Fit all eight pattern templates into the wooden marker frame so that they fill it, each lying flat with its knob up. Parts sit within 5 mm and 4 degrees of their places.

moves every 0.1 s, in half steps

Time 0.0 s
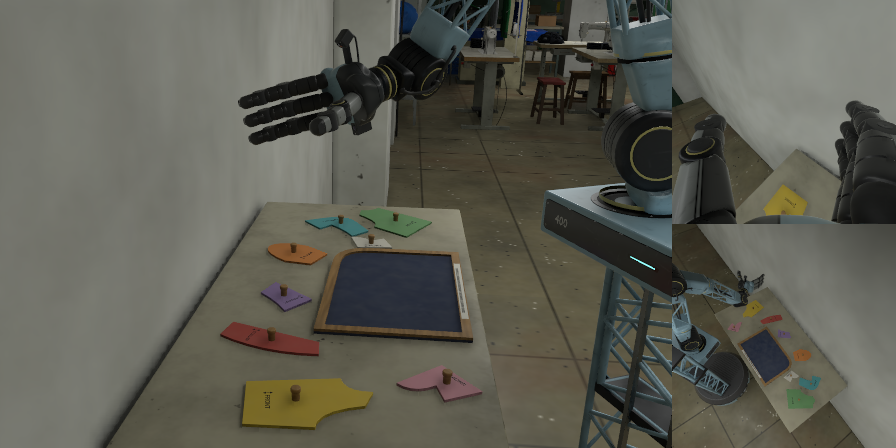C519 R480545514423521439440511579152t500408676i530590678m500590678r470590678e603439548

hold
Ri500503499r500503499
Ri500513494r500513494
Ri500520490r500520490
Ri500528483r500528483
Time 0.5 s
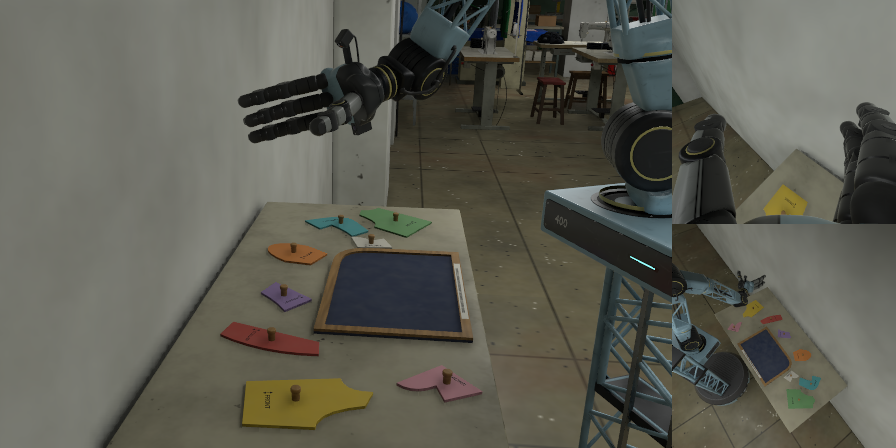C519 R480545514423521440440511580152t500408676i530602673m500590678r470602673e603439548

Ri500521485r500521485
Ri500511491r500511491
Ri500505496r500505496
Ri500509492r500509492
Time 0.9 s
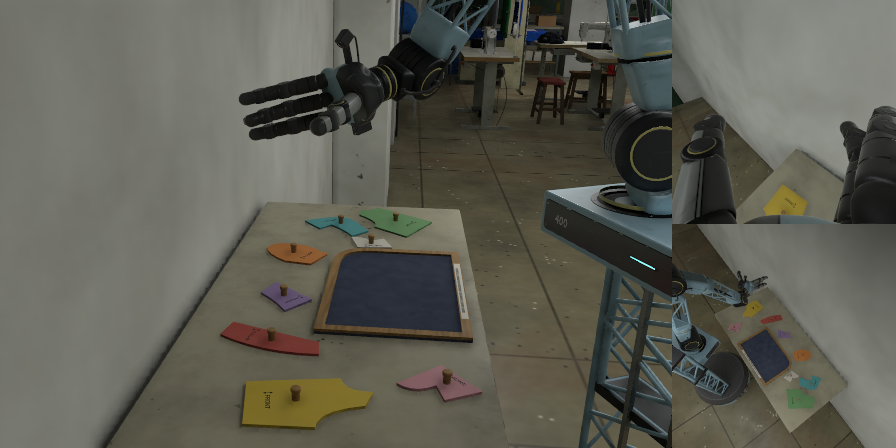C519 R480545514423521440440511580152t500407676i530619662m500590678r470619662e603439548

Ri500507494r500507494
R500500500493502495500t500504500m500497500
R500500500486504488500t500507500m500493500
R500500500473508479500t500510500m500490500
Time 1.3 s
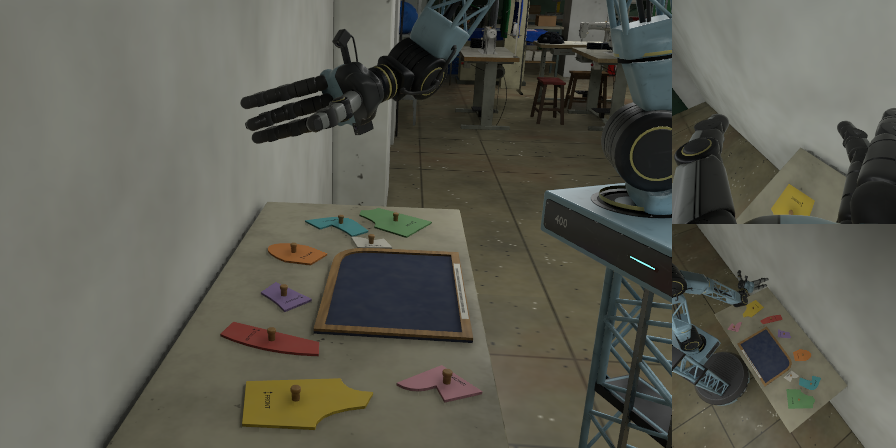C519 R480545514423521440443520580148t500413676i530625657m500585679r470625657e603439548

R500500500462510471500t500510499m500490499
R500500500449514460500t500510499m500490499
R500500500440516453500t500508500m500490500
R502500500437518450500t500507500m500490500
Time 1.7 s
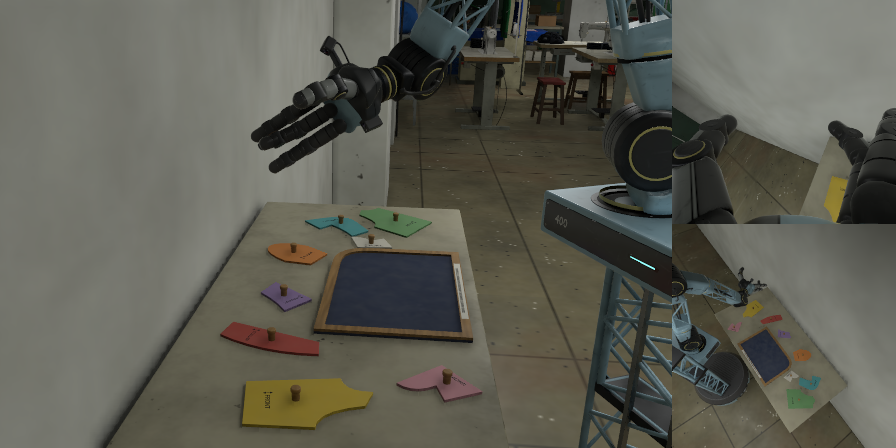C519 R480545514423521439463564568124t500424676i530625657m500572678r470625657e603439548

R500500500435518450500t500506500m500489500
R500498500437518452500t500507500m500489500
R500500500446516456500t500507500m500489500
R500500500457512465500t500508499m500489500
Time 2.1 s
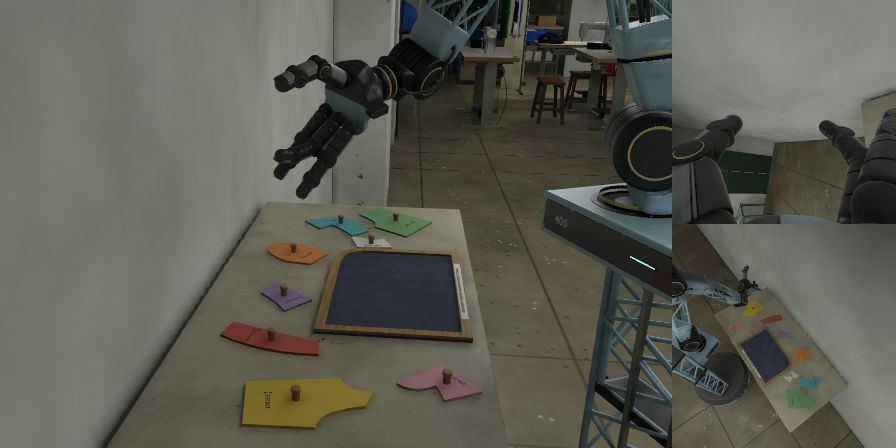C519 R480545514423521440497593536103t500431676i530625657m500558678r470625657e603439549

R500500500469508476500t500508500m500488500
R502504500482506482500t500509500m500488500
R510512501494506487500t500509500m500488500
R522522499502506488500t500509500m500489500
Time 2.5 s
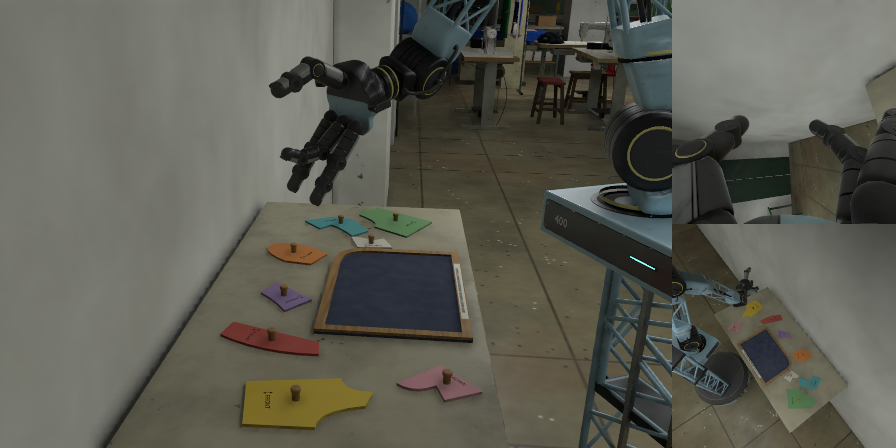C519 R481547514423524441511596525079t500441676i530625657m500544678r470625657e604438548

R532536498508506483500t500509500m500489500
R540550499511508474500t500509500m500488500
R550564500514512468500t500510500m500488500
R554568499516514466500t500511500m500490500
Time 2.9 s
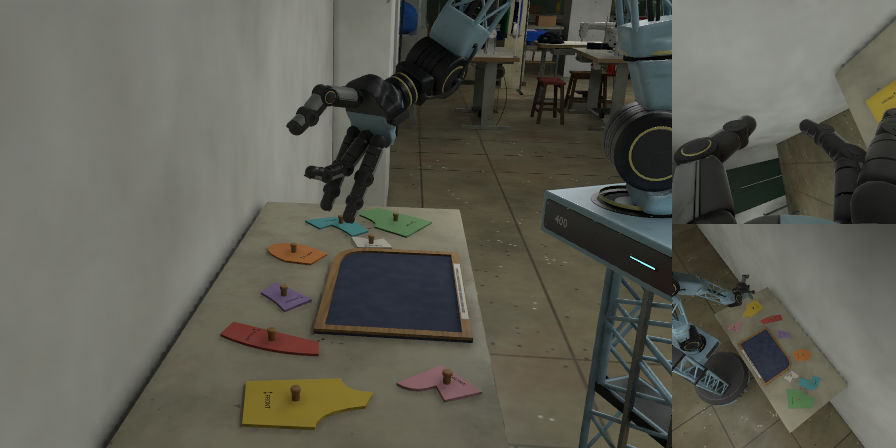C519 R490558514426543449530590531055t500451676i530625657m500530678r470625657e611437546

R556572499518514463500t500511500m500495500
R556572499518516463500t500512500m500497500
R556572499518516465500t500512500
R556570497518516465500t500512500
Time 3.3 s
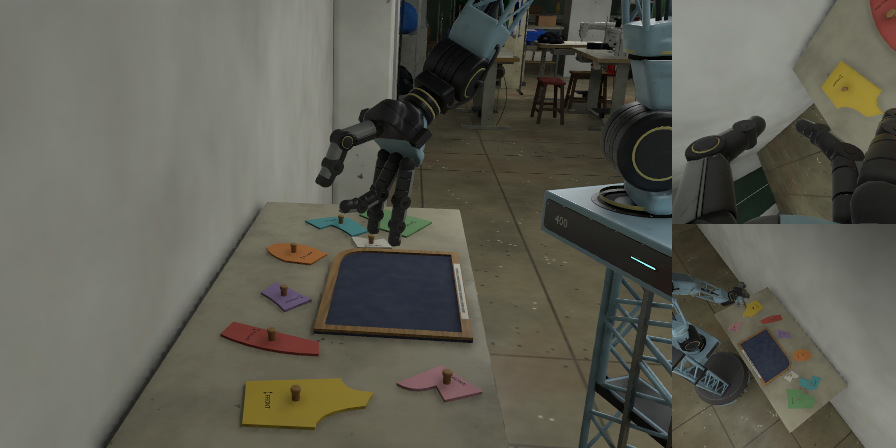C519 R502574514434565463555576536038t500464676i530625657m500526678r470625657e616436544

R554572497518518465500t500503499m500495499
R550570496518518465500t500509497i500497502m500484495r500497502
R546566496516518470500t500503500i500500499m500501500r500500499
R542560497515516474500t500503500i500501499m500499500r500501499
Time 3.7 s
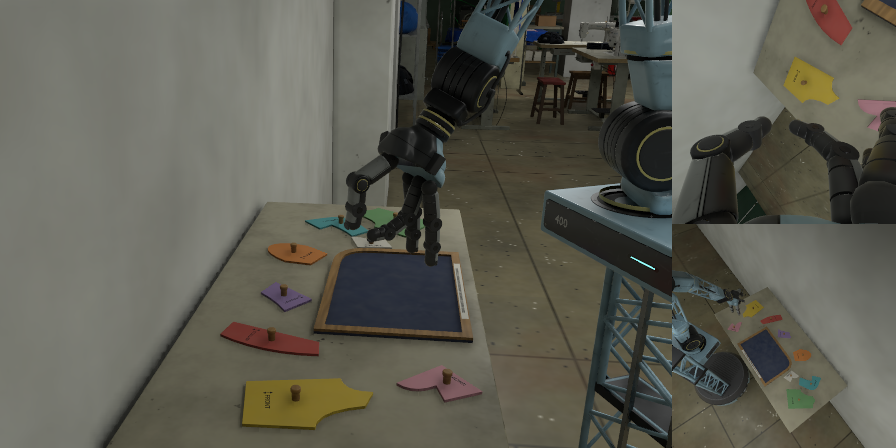C519 R513588514446582479574557535025t500471675i530623658m500519676r470623658e614436542

R534546498512512480500t500501501m500508502
R522530497508508487500
R516522498507506489500m500504501
R514520498505504491500
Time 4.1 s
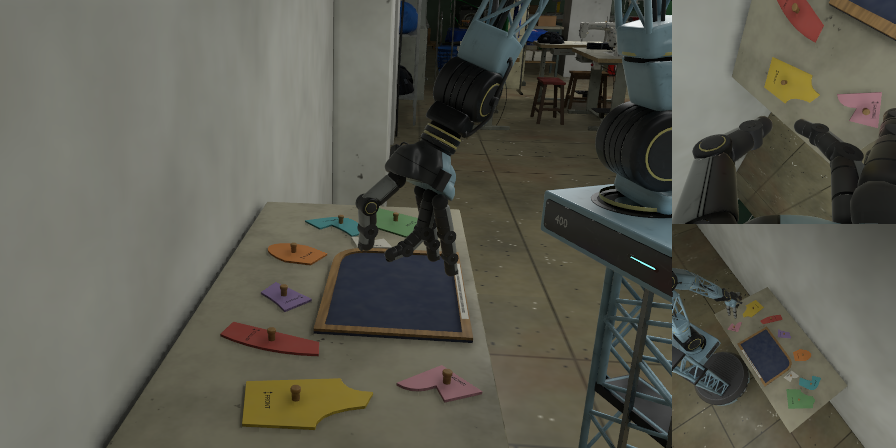C519 R518595514454588487581548533029t500472676i530625657m500525678r470625657e611437539

R514520500505504491500
R514520500505506493500
R514520498505506493500
R520524497507508491500
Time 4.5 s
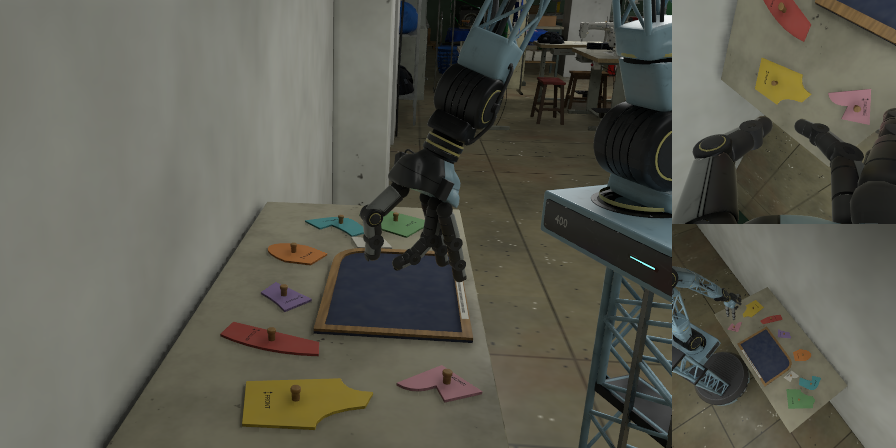C519 R521599514458590491585543532029t500472676i530625657m500525678r470625657e608438536

R526532499510510487500
R530538500512510484500e470510472
R530542500512512484500e462512475
R536550499514516482500e451516466
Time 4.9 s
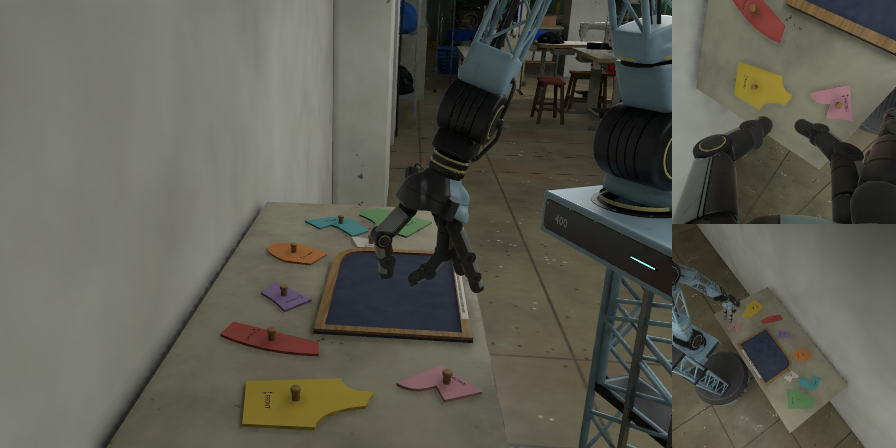C519 R527607514467595501591531527029t500472676i530625657m500525678r470625657e603440529

R546564496517518476500e435526450
R552574495521520473500e424536439
R554576497523522473500e417544434
R554574499525522473500e415550432
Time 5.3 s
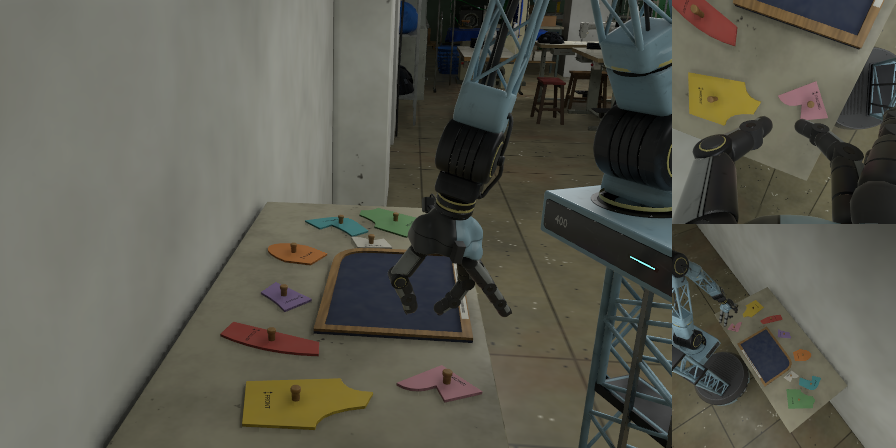C519 R536621514484597517598513517029t500472676i530625657m500525678r470625657e588446517

R554576497525522473500
R548570496521518477500
R542558499518516480500
R532542500514512484500e440546473
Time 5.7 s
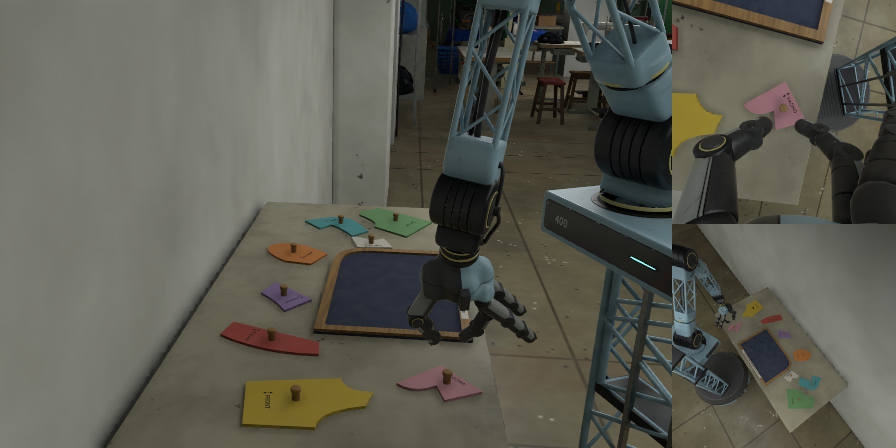C519 R548636514506594534600493503029t500472676i530625657m500525678r470625657e572458504

R522532499511508489500e452536490
R512520498505504495500e467522498
R506512501502502498500e478512505
R500508500e487506506
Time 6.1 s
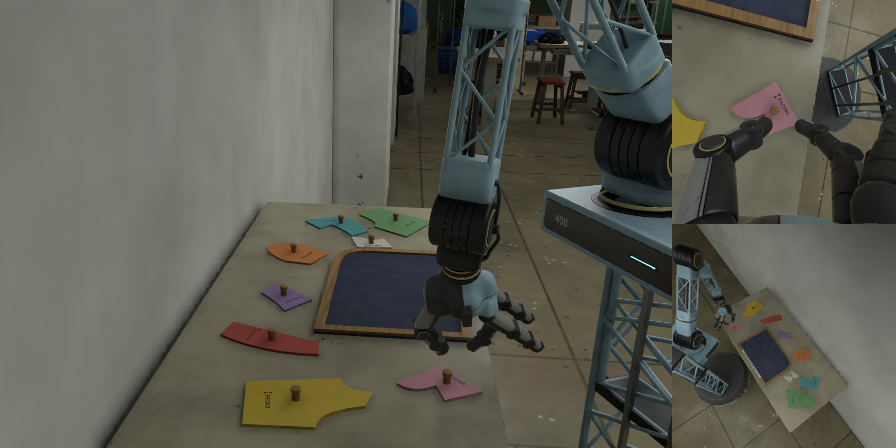C519 R551640514510592538599490500029t500472676i530625657m500525678r470625657e564464502

hold
R500502500
hold
hold
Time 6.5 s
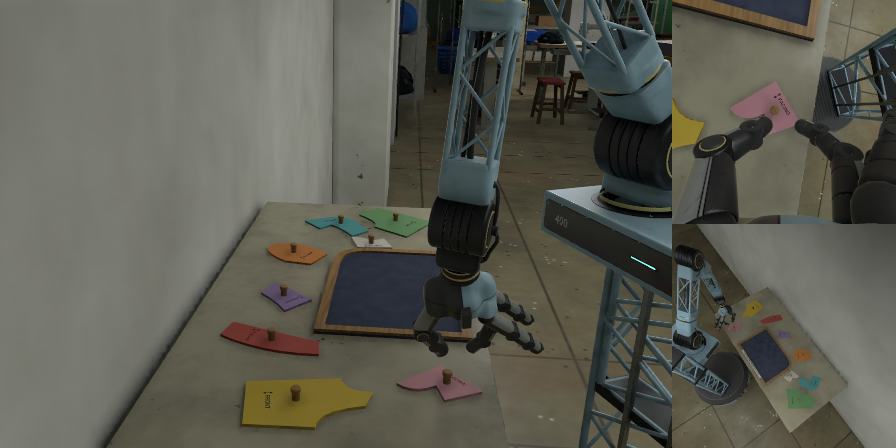C519 R550641514510592538599489500029t500472676i530625657m500525678r470625657e564464503

R494510503
R489522507
R483532510
R483536512
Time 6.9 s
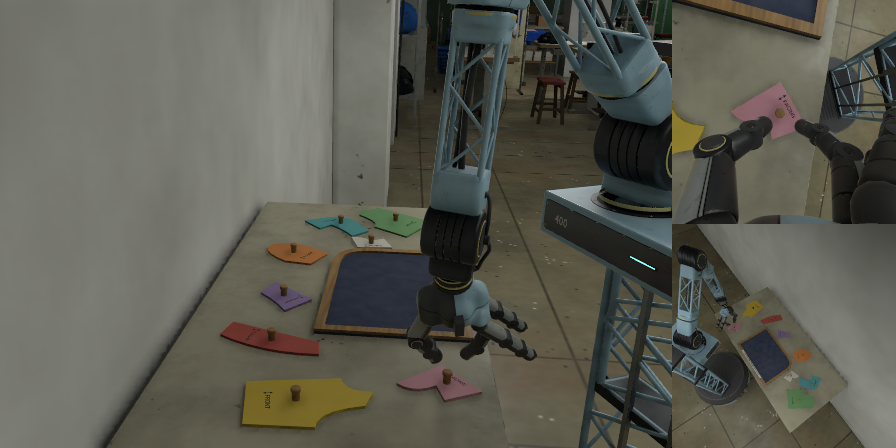C519 R548646516510592538599489500029t500472676i530625657m500525678r470625657e560468501

R493536511
R501536510
R504532512
R504530512
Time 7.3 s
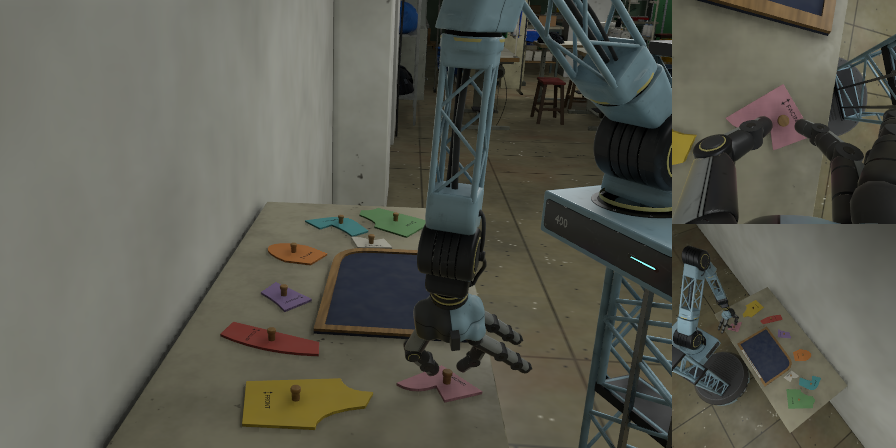C519 R548653518510592538599489500029t500472676i530625657m500525678r470625657e555474497

R503522508
R503516506
R500508502
hold
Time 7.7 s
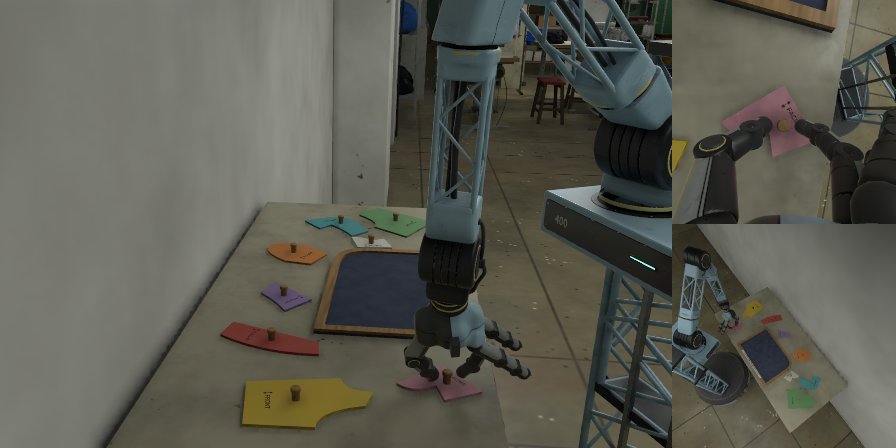C519 R548656519510592538599489500029t500472676i530625657m500525678r470625657e553477494

R500500500
Rt500501500m500499500
R500500500500502500500t500504500m500496500
hold
Rt500504500m500496500
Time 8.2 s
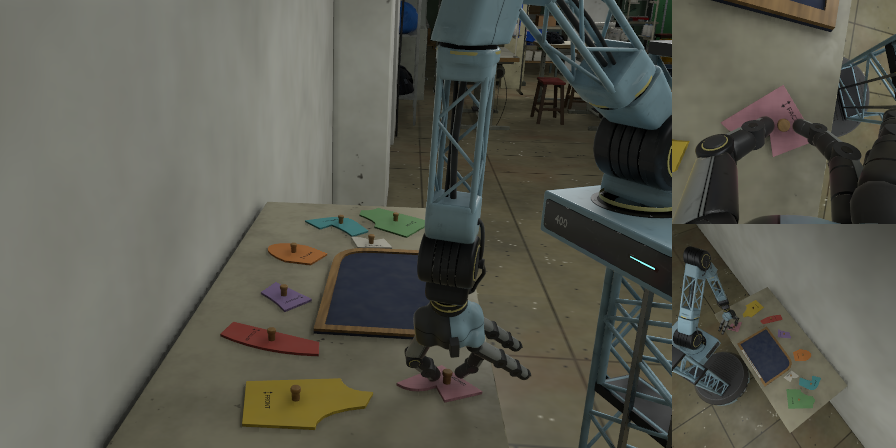C519 R548656519510592538599489499023t500475676i530625657m500522678r470625657e553477495

Rt500504500m500496500
Rt500504500m500496500
Rt500504500m500496500
Rt500504500m500496500
Rt500499500m500495500
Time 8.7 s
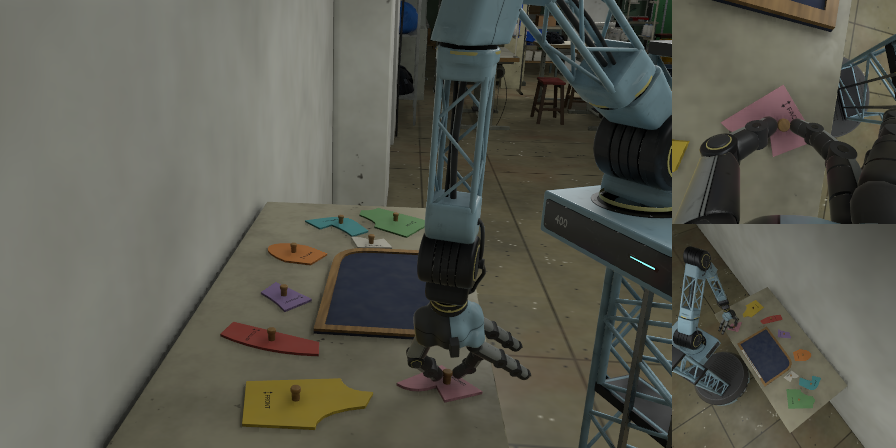C519 R548656519510592538599489499014t500479676i530625657m500517678r470625657e553478495

Rt500504498i500498502m500493497r500498502
Rt500509496i500494505m500485493r500494505
Rt500515494i500493506m500480490r500493506
Ri500493506m500482492r500493506
Ri500492506m500482492r500492506
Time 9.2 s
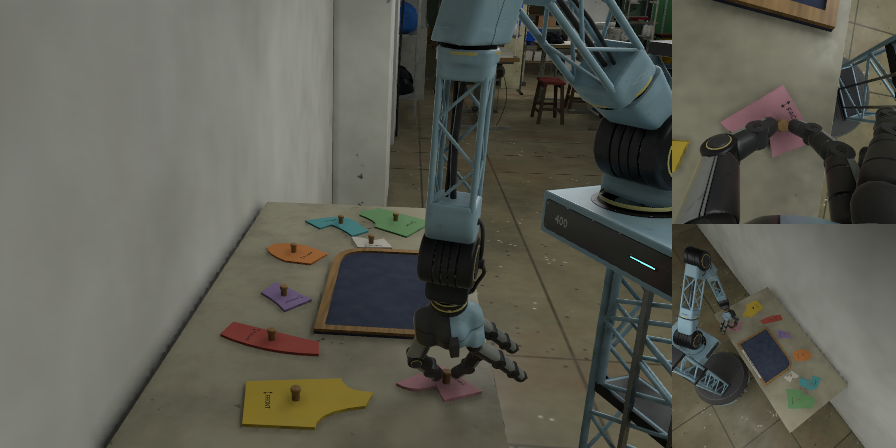C519 R548656519510592538599489499011t500480675i530618662m500515677r470618662e553478494

Ri500492506r500492506
Ri500492506r500492506
Ri500492505r500492505
R500498500
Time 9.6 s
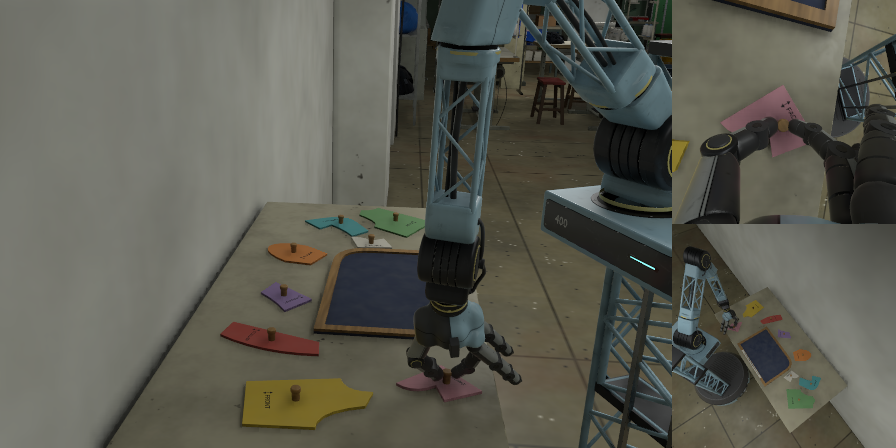C519 R548656519510592538599490499011t500480675i530609670m500515677r470609670e553478494

R500490500i500497501r500497501
R500482502500498500500i500496502r500496502
R497470506500494500500i500494503r500494503
R489460511500490500500i500493504r500493504
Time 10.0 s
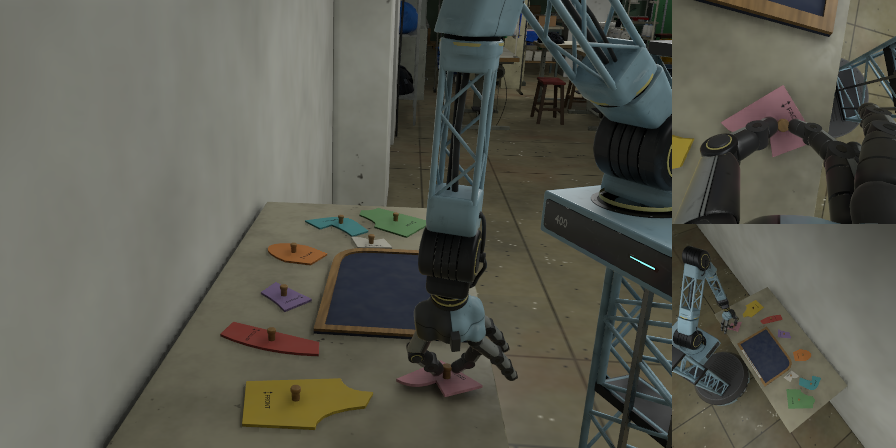C519 R548653519509592538599490501011t500480675i530603673m500515677r470603673e555474497

R482454516500482500500
R477456523500474500500i500496502r500496502
R471464528500468500500
R468474534500464500500e525478509
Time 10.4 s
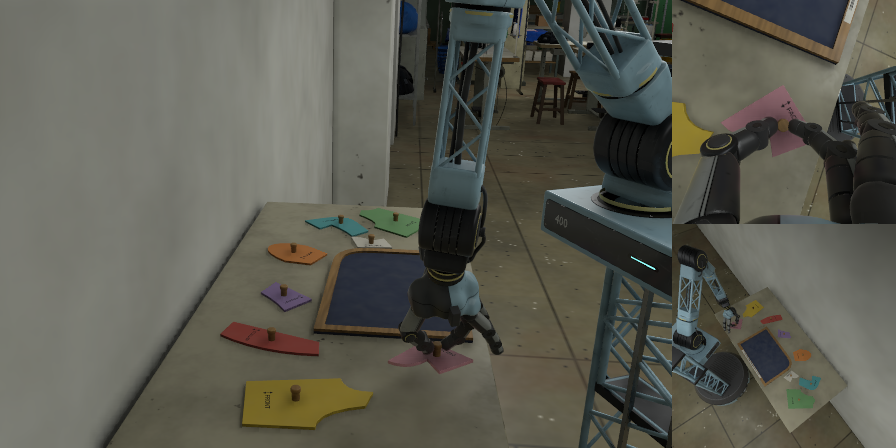C519 R543644524503592538598489518011t500480675i530597676m500515677r470597676e561466503

R466488537500462500500e518488496
R466496535500460500500e512496484
R468500534500460500500e509502477
R470500534500462502500e512504466
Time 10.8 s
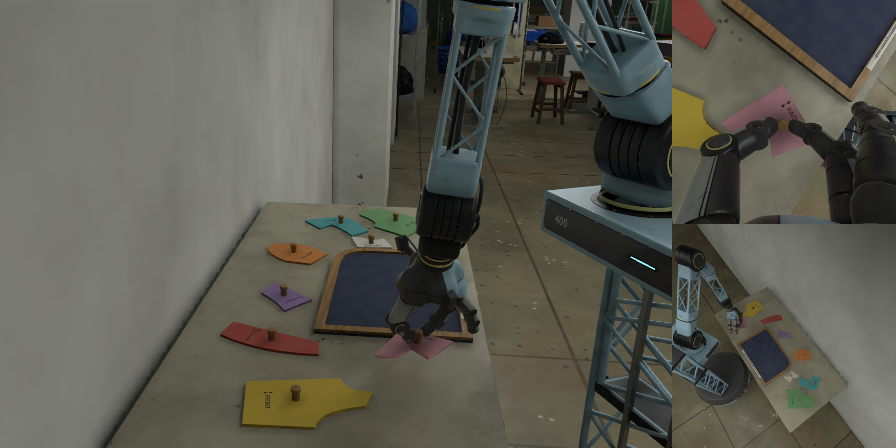C519 R536642530494592538590489542011t500480675i530596676m500515677r470596676e563465502

R476500531500468502500e515508460
R479500525500474502500e516510454
R480500521500476502500e519516443
R484498520500478502500e510510465
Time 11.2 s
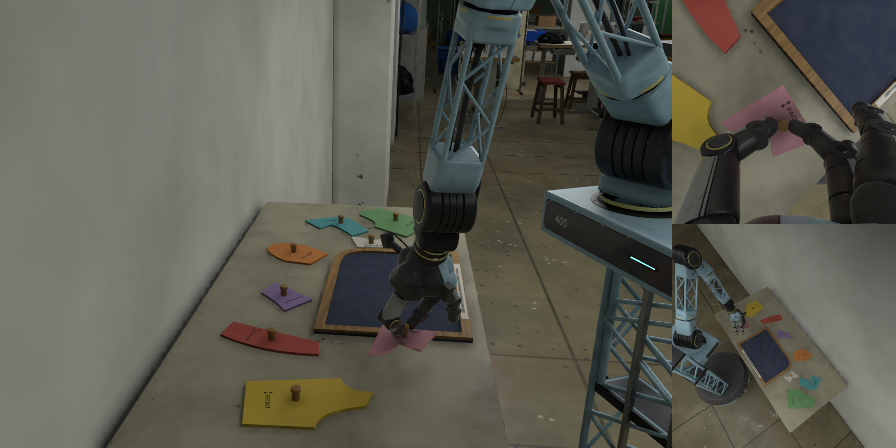C519 R530642537484593535577490563011t500480675i530596676m500515677r470596676e565467494

R488498516500482500500e495500509
R488498516500484500500e482490547
R486498516500484502500
R487498512500484502500
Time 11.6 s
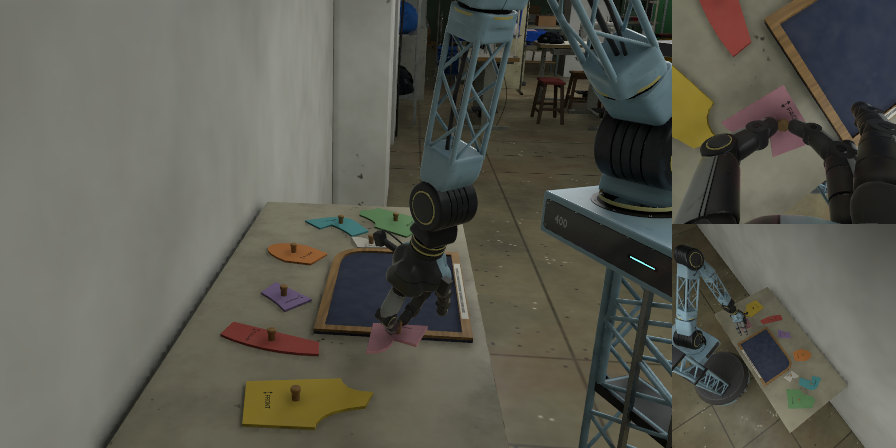C519 R528642540480592533569489572011t500480675i530596676m500515677r470596676e563466500

R486498516500482502500
R483500522498476500500
R479500529498470500500
R476498531498466500500
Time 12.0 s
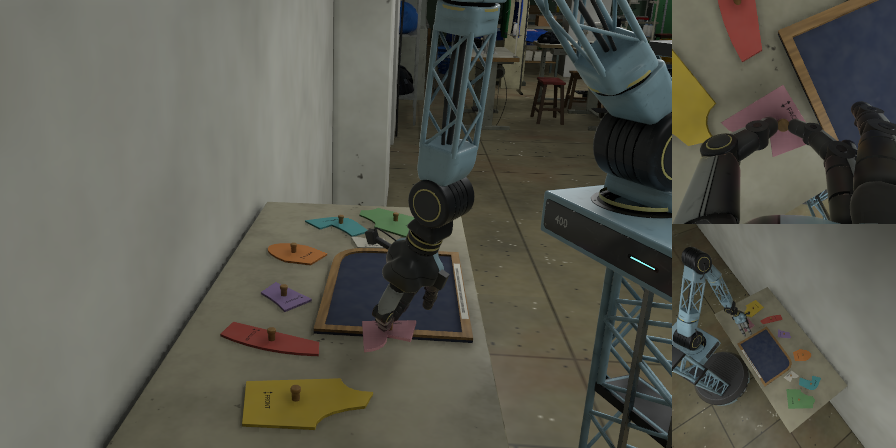C519 R524642545475592529555489582011t500480675i530596676m500515677r470596676e558465514

R476498533498464500500
R476498535498462500500
R477500537498462502500
R477498537498462502500
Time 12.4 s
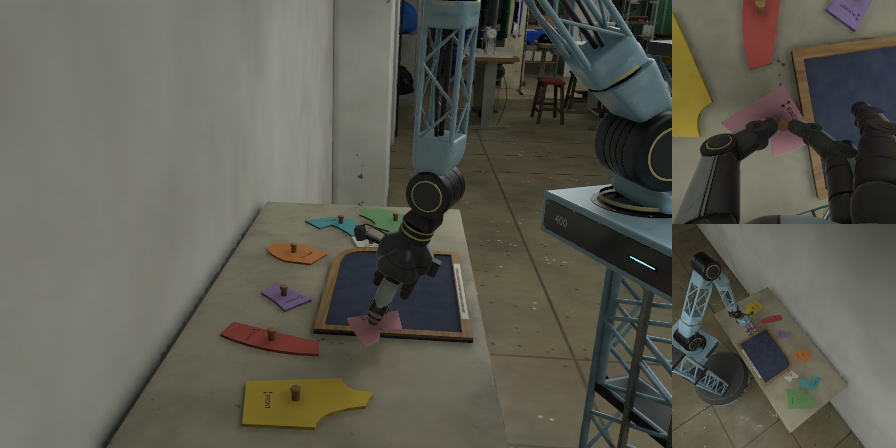C519 R519642552468592521531489594011t500480675i530596676m500515677r470596676e554464532

R477498537498460500500
R477498539498460500500
R479500539498460500500
R481500539498462502500
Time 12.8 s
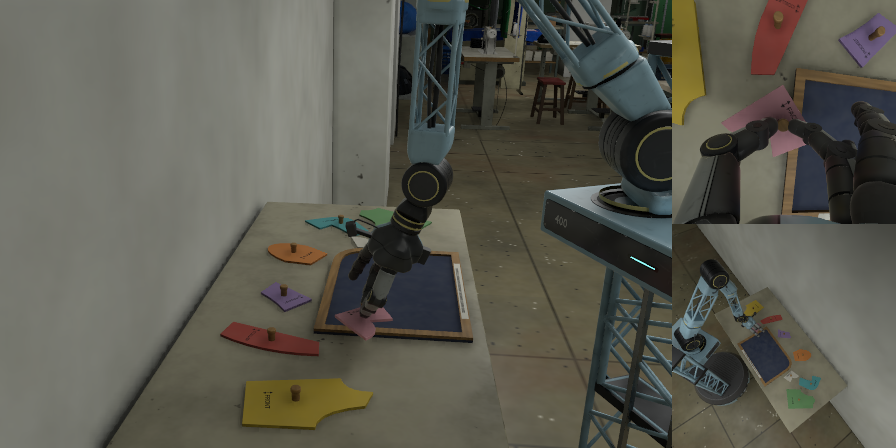C519 R515642559464592512507489599011t500480675i530596676m500515677r470596676e554464550

R481498539498462502500
R481498539498460500500
R481498539500460500500
R482500537500462500500
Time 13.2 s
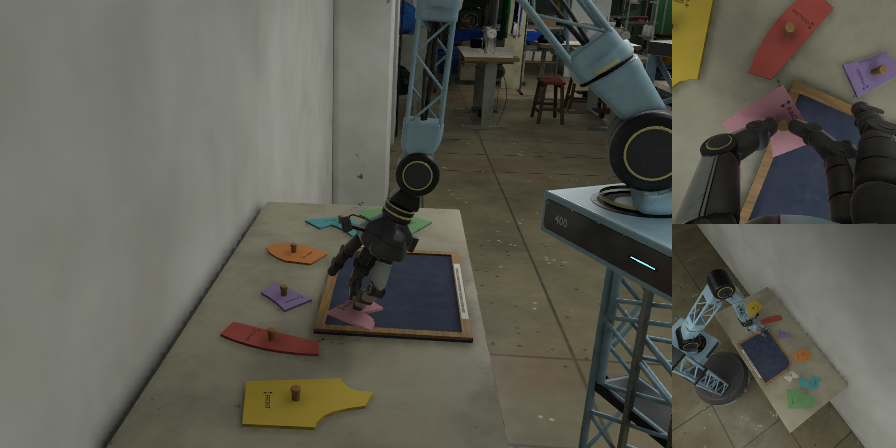C519 R510642567462592501475489596011t500480675i530596676m500515677r470596676e557464568

R484500534498466500500
R484500534498466500500e530512593
R484498536498464500500e532514591
R486502534498464500500e532518591
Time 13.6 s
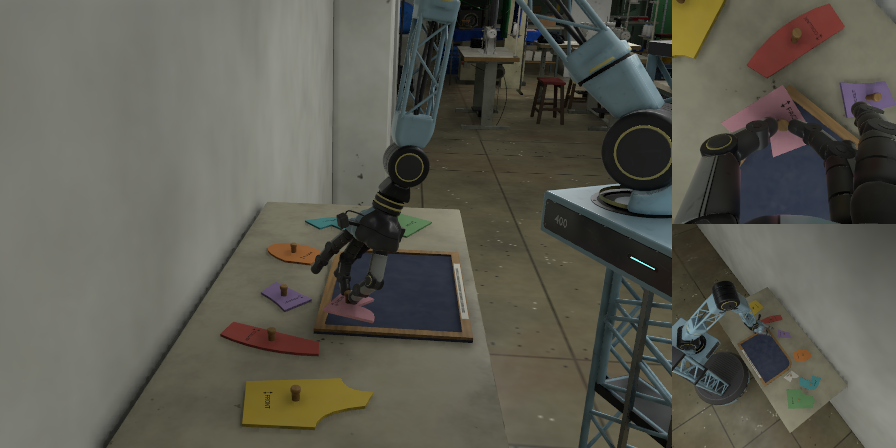C519 R507642573463593492454489588011t500480675i530596676m500515677r470596676e562466585

R488506532498468500500e530524591
R488512530498470500500e532534597
R489518528498472502500
R491524527498474502500
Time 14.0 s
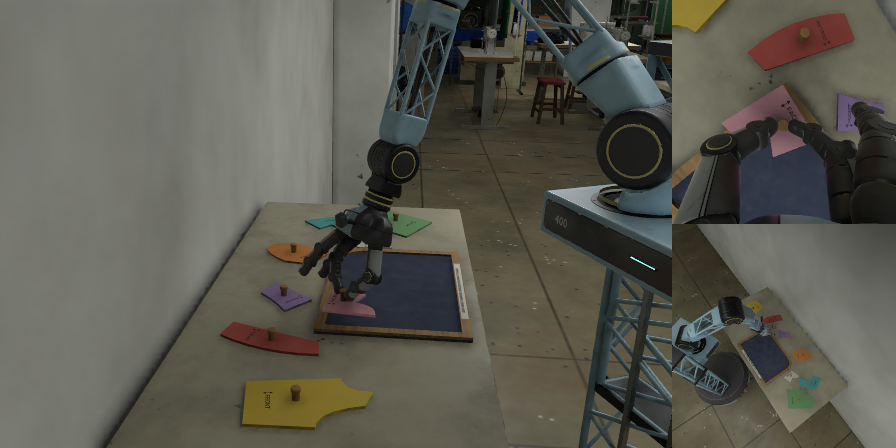C519 R505644580467593483434490575011t500480675i530596676m500515677r470596676e568473604

R493524521500478502500
R494520517500484500500
R497514504498492500500
R499510504
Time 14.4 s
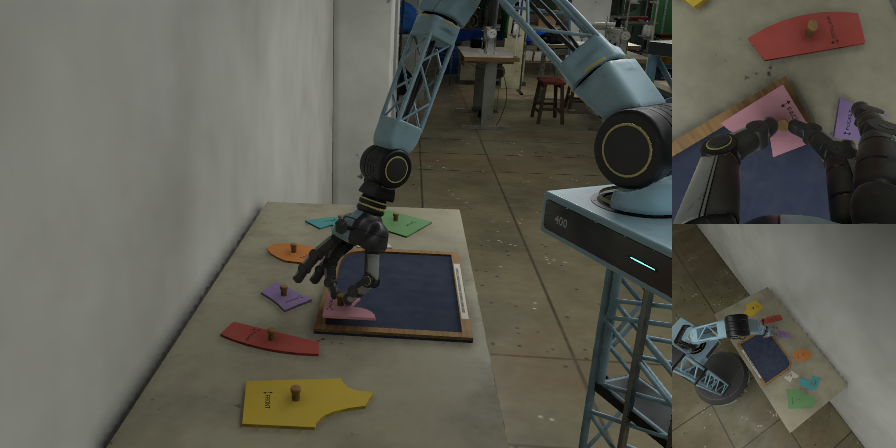C519 R504649584469593478424490564011t500480675i530596676m500515677r470596676e573482620

R500508500
hold
hold
hold
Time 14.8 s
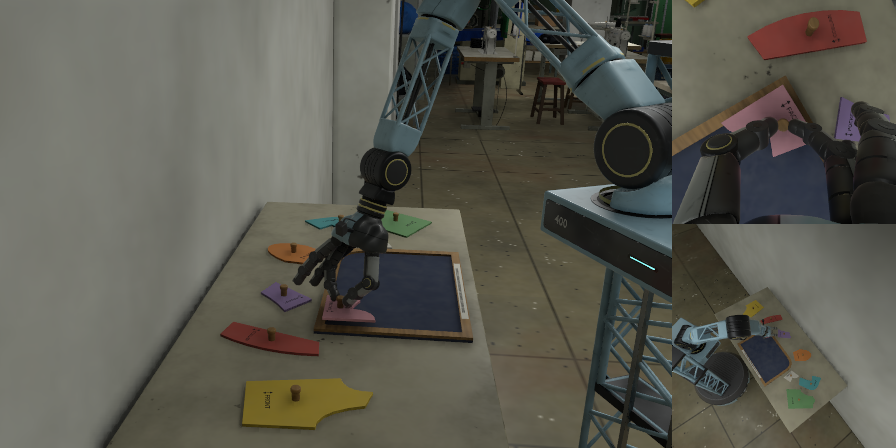C519 R504650584469592478424490564011t500480675i530596676m500515677r470596676e572482620

hold
R502502504502500498500
R507504507501502496500
R507504507
